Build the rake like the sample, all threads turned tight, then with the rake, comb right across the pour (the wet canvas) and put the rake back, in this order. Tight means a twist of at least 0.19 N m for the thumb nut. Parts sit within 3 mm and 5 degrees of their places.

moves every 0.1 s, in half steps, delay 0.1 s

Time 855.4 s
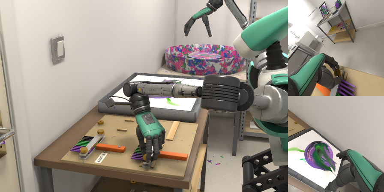C519 R569563669500600500404500527096t515488623i521606624m504606625r487607622l472604602e646578669 L501633488500600500454500589023t515473624i523435625m507436625r490459565l478461559e549571454

L503498500501614499500t502484496i499508498m500506498e541498447
L503498500500618500500i499507498m500506498r500500497
L503500500500620500500t500486496i499508498m500507498r500500497l501499497
L503500500500622500500t499486496e571562415
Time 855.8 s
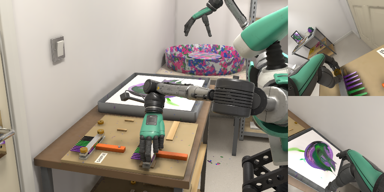C519 R569563669500600500404500527096t515488623i521606624m504606625r487607622l472604602e646578669 L502633488500600500526500597018t516469624i523437625m506436624r490459563l479461557e556571444

L503500500503622500500r500500497
L503500500503620500500m500508497r500500497l500500498
L503498500501620501500
L503500500501618501500
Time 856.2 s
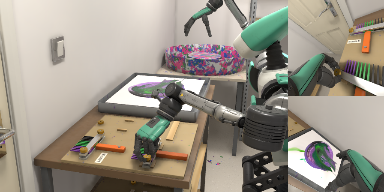C519 R569563669500600500404500527096t515488623i521606624m504606625r487607622l472604602e646578669 L502633488501600500591499542017t516469624i524437625m506436625r490459559l479460554e573585427

L501500499501614501500r500499498l500499499
L500498497503608500500
L500498497503604500500
L500500497503604500500t499486495r499499499l500499499
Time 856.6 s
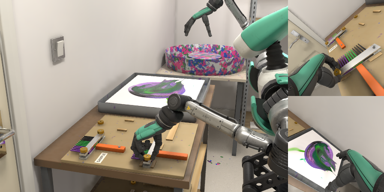C519 R569563669500600500404500527096t515488623i521606624m504606625r487607622l472604602e646578669 L502633488500600499592499462017t516469624i524437625m506436625r490459557l479460552e586597421

L500500497503606500500
L500498497503610497500
L500500497503614497500
L497500497501616499500
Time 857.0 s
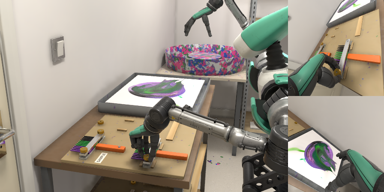C519 R569563669500600500404500527096t515488623i521606624m504606625r487607622l472604602e646578669 L502633488499600499540499408017t515468624i524437625m506436625r490458556l478459551e581593423

L499498499501618499500e411448558
L499498499501620499500
L499498499500622500500e412464576
L499500501500620500500
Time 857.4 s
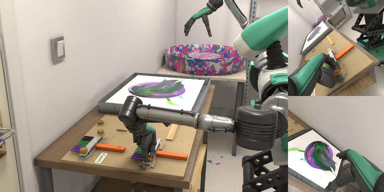C519 R569563669500600500404500527096t515488623i521606624m504606625r487607622l472604602e646578669 L502633487500600500457500410017t515469624i524438625m506436625r490458556l478459551e563583434

L500498503500620500500e436476575
L500498503500620500500
L500498503497620500500e459478561
L501500501497620500500e476462553
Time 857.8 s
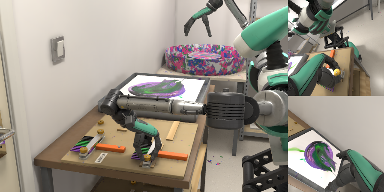C519 R569563669500600500404500527096t515488623i521606624m504606625r487607622l472604602e646578669 L501633488500600501403500475017t515469624i523438625m506436625r490458556l478459551e550579449

L500498500500602500500e492458535
L500496500500558500500
L501502499499520501500
hold
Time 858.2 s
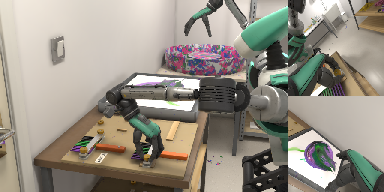C519 R569564669500600500404500527096t515488623i521606624m504606625r487607622l472604602e646579669 L502634488501600501409501541017t515470624i523438625m506437624r490458556l478459551e547573457

hold
L501498499500500500500t499491498i500504499m500504499r500499500
L500498500500492500500t500498500i500501500m500501500r500499500
L501496499500452500500t500501500i500499500m500499500r500501500e503500494
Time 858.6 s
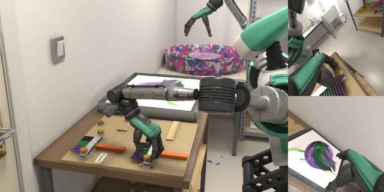C519 R569563669500600500404500527096t515488623i521606624m504606625r487607622l472604602e646578669 L502634488500600500410500543018t515470624i524438625m506437625r490458556l478459551e547573456

L501494499499408501500t500501500i499498500m500499500r500501500
L503492497500384500500t501502500i500498500m500498500
L503490497501380501500t501502500i500498500m500497500
L504490499501380501500t501504500i500494500m500495500r500501502l500501501e545532426
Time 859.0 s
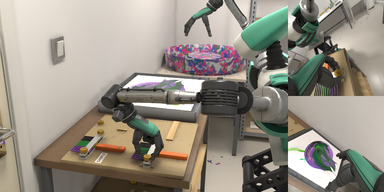C519 R569563669500600500404500527096t515488623i521606624m504606625r487607622l472604602e646578669 L502633488500600500401500489022t514473624i523436625m506435625r490458556l478459551e549574452

L503490500501380501500t500504500r500501504l500501503e561536419
L503494500500380500500l501503504e572544417
L503496500501380501500i500498500m500499500r500500506l501501505
L504498502501380501500
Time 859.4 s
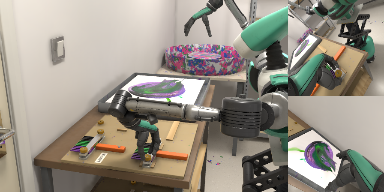C519 R569563669500600500404500527096t515488623i521606624m504606625r487607622l472604602e646578669 L502631488500600499444499417031t515477624i523430625m506430625r490459560l478460554e560582437

L503498503501380501500r500500504l500500503
L501498504501382501500
L501498504500386503500r500500502l500500502
L501498504500388503500
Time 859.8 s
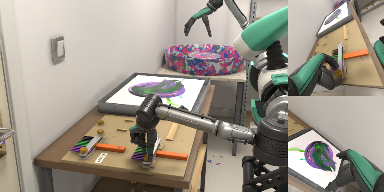C519 R569563669500600500404500527096t515488623i521606624m504606625r487607622l472604602e646578669 L502631488501600500527499404032t515477624i524429625m506430625r490460565l478461558e578591424

L500498503500390503500
L500498503500390503500
L500498503499390501500
L500500503500388500500
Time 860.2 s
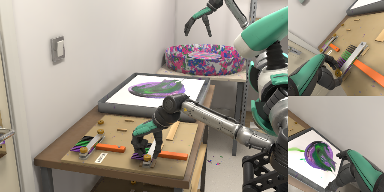C519 R569563669500600500404500527096t515488623i521606624m504606625r487607622l472604602e646578669 L502631488500600500588500453033t515477624i524429625m506430625r490459566l478461559e586596421

L497498503500384500500
Re501500499 L497500500497380500500e414442541
L497500500497380500500
L497496497496378498500e405426572
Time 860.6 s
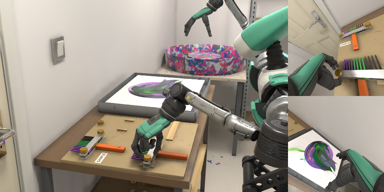C519 R569563669500600500404500527096t515488623i521606624m504606625r487607622l472604602e646578669 L502631489500600501594499533033t515477624i524429625m506430625r490459566l478461559e575589426

L500500500497378497500
L499500499496378498500e419456583
L501508499496380498500e435462579
L501508499497380497500e449464574
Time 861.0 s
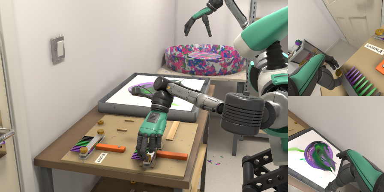C519 R569563669500600500404500527096t515488623i521606624m504606625r487607622l472604602e646578669 L502631489500600501535499594033t515477624i524429625m506430625r490459566l478461559e557577441

L501510499499380499500e460466568
L500506500499406499500e475476549
L500500500499452501500
L501500499500486500500
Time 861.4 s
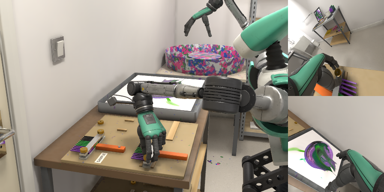C519 R569563669500600500404500527096t515488623i521606624m504606625r487607622l472604602e646578669 L502633489500600500457500590033t515477624i524429625m506430625r490459566l478461559e549571454

L501500499
hold
Lt500495500i500505500m500505500
L500498497500502500500
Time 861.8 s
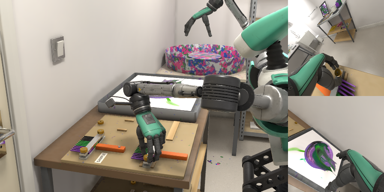C519 R569563669500600500404500527096t515488623i521606624m504606625r487607622l472604602e646578669 L502633489500600500451500587033t515477624i524429625m506430625r490459566l478461559e549571455

L500498497i500505500
Lt500496500i500505500m500505500
Lt500496500i500504500
Lt500500499i500501500m500499500
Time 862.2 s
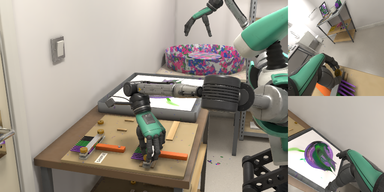C519 R569563669500600500404500527096t515488623i521606624m504606625r487607622l472604602e646578669 L502633488500600500452500588022t515472624i524435625m506435625r490459566l478461559e549571454

L500500500500526500500t501494498i500502499m500502499r500500499l501500499
L500500500500572500500t501488496i499505498m500505497r500500497l501500497
L503500500500606500500t501484496i499507498m500508497e535494455
L503498500501618499500r500500497l501500497
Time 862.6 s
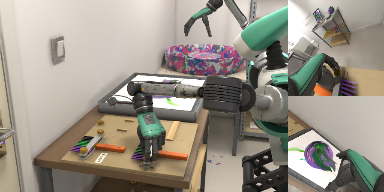C519 R569563669500600500404500527096t515488623i521606624m504606625r487607622l472604602e646578669 L502633488500600500473500596019t516470623i524437625m506436625r490459565l479461558e550571452

L503498500501620499500i499507498r500500497l500500498
L503500500500622500500t498486496l500500498
L503500500501622501500r500500497l500500498e578576411
L504500499501620501500l500499498
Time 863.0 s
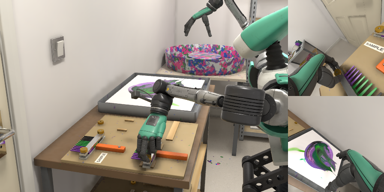C519 R569563669500600500404500527096t515488623i521606624m504606625r487607622l472604602e646578669 L502633488501600500556500583017t517469624i524438625m506436625r490460561l479461555e561575438

L503500497501620501500m499508497r500499497l500499498
L503500497500622500500
L503500497501618501500
L503498497503610500500t498487496r500499498l500499499
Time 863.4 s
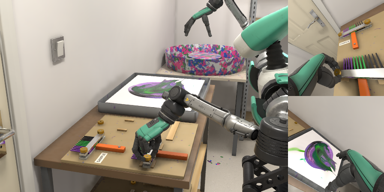C519 R569563669500600500404500527096t515488623i521606624m504606625r487607622l472604602e646578669 L502633488501600499599499511017t517469624i524437625m506436625r490459558l479460553e579592424

L502498496503606500500
L500500497503604500500
L499498496503604500500t498488496r499499499l500499499
L499500496503608500500
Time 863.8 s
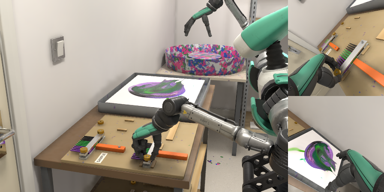C519 R569563669500600500404500527096t515488623i521606624m504606625r487607622l472604602e646578669 L502633488500600499578499438017t516468624i524437625m505436625r490458556l478459552e586597421

L499500496503612500500
L500498497501616499500
L500498497501618499500e411448549
Re496502501 L499498499501620499500
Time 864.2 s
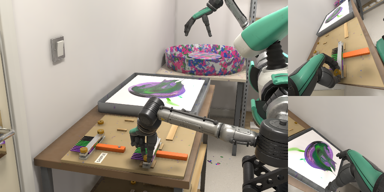C519 R569563669500600500404500527096t515488623i521606624m504606625r487607622l472604602e646578669 L502633487499600499509499400017t515469624i524438625m505436625r490457556l478458551e575590425

L499498499500620500500e408460572
L499500501499620499500
L499498501499620499500e423472579
L500500503499620499500
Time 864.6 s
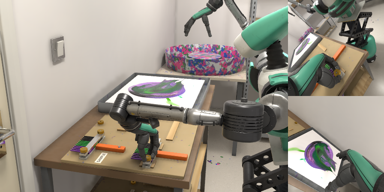C519 R569563669500600500404500527096t515488623i521606624m504606625r487607622l472604602e646578669 L502633487499600500430500429017t514469624i524439625m505436625r490457556l478458551e557582439

L499498501500620500500e453484564
L499498501500622500500e469468555
L500498500499618499500e485454548
L503498500497582500500
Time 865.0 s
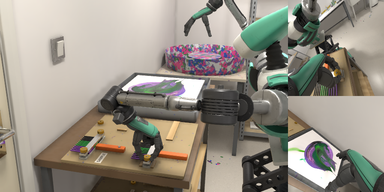C519 R569563669500600500404500527096t515488623i521606624m504606625r487607622l472604602e646578669 L501634488500600501400500508017t514469624i524439625m505436625r490457556l478458551e548577453

L501502499497536500500
L501500499t500485496i499504499e503490503
L501500499t500487496i499503499m501506497e503490503
Lt499489497i500502499m501505498r500499500e501500499
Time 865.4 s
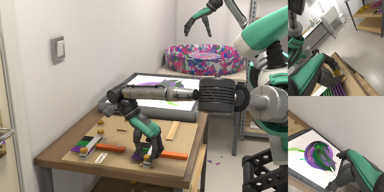C519 R569563669500600500404500527096t515488623i521606624m504606625r487607622l472604602e646578669 L502634488501600500410501543017t515470624i523439625m505437625r490457556l478458551e547572457

Lt500488497i500503499m500506498
Lm500506498
Lt500490497i499502499m500505498
Lt500496499i500501500m500502499
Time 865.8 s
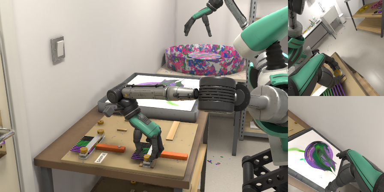C519 R569563669500600500404500527096t515488623i521606624m504606625r487607622l472604602e646579669 L502634488500600500410500543018t515470624i523439624m506437625r490457556l478458551e547572457

L501498499500498500500t500501500i500499500m500499500
Lt500501500i500499500m500499500
L500498500t500501500i500498500m500498500
L497482506t500501500i500497500m500497500e503478511
L491460514t500504500i500494500m500495500r500501500e502462526
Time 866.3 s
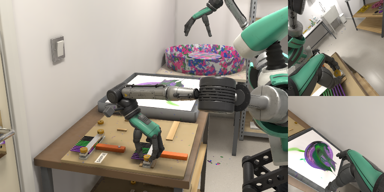C519 R569563669500600500404500527096t515488623i521606624m504606625r487607622l472604602e646579669 L502633488501600500409501542022t515473624i524437625m506435625r490457556l478458551e547572456

L488460525501482501500t500505500i500493500m500494500r500500503l500500503e494472531
L484482532500460500500i500494501r500502506l501502505
L474496545500442500500i500496501r500501504l501503506
L465500559500432500500r500502505l500501503e471534536
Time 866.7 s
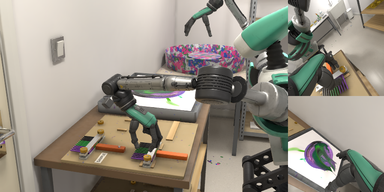C519 R569563669500600500404500527096t515488623i521606624m504606625r487607622l472604602e646579669 L499627494500600500403500525033t514477624i524430625m506429625r490458560l478459555e546568462

L463500569500430503500r500501504l500500502
L465500570500428503500r500502503l500500502
L463498569501428501500r500500502e482528528
L462500567501428501500r500500502
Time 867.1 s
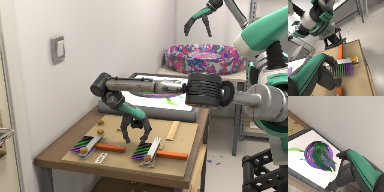C519 R569563669500600500404500527096t515488623i521606624m504606625r487607622l472604602e646578669 L491627508500600500404500474034t514478624i524429626m506428625r490460565l478460558e541574470

L463502569501428501500l501500501
L462500570501428501500e493522507
L462498570501428501500e496524498
L462500567500428503500e500516492
